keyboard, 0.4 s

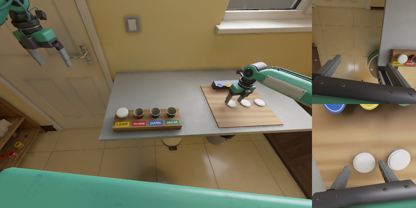R 461 539 484, 0 100 0, 99 0 14, 71. L -417 270 452, 0 100 0, 100 0 -9, 110. Base. Camera 580, 0 76 65, 100 0 0

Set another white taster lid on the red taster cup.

R> f14 w1
